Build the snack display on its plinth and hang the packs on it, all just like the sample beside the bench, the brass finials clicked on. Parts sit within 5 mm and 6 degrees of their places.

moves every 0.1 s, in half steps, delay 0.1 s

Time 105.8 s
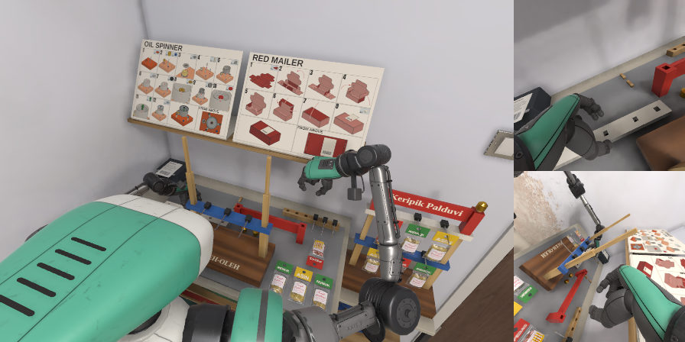C536 R543623398501594533407489534015t515526624i515569625m507543574r490540566l479539560e575643324 L440695452529595488462500408045t515483625i523423626m507423626r490460566l479461560e360655372

L499538498
L500534500
L500524500
L500512500
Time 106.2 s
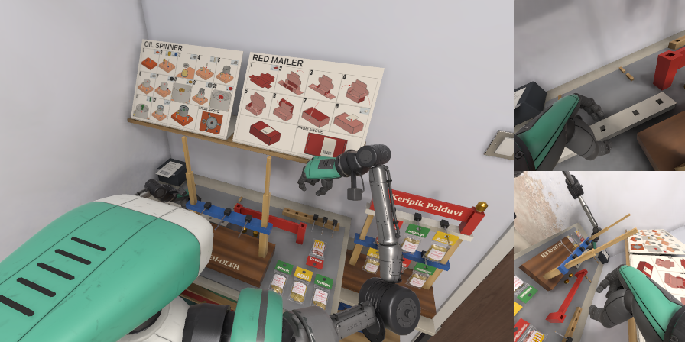C536 R543623398501594533407489534015t515526624i515569625m507543574r490540566l479539560e575643324 L440703452529595488462500408045t515483625i523423626m507423626r490460566l479461560e360658371

hold
hold
Lt500497500i500504500m500504500
Lt500494500i500506500m500506500
Lm500506500
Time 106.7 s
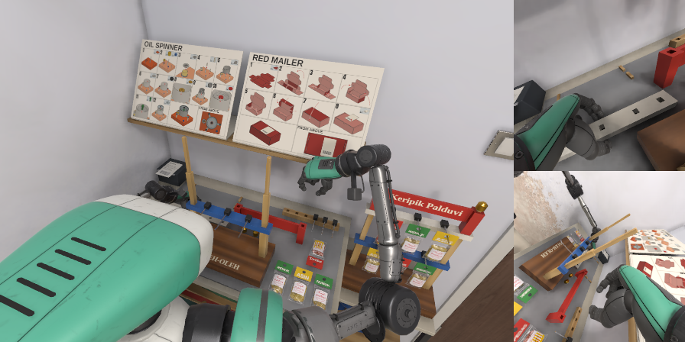C536 R543623398501594533407489534015t515526624i515569625m507543574r490540566l479539560e575643324 L440704452529595488462500408042t515482625i523425626m507425626r490460566l479461560e361659371

Lt500495500i500506500m500506500
Lt500495500i500506500m500506500
Lt500501500i500506500m500506500
Lt500495499i500503499m500503499
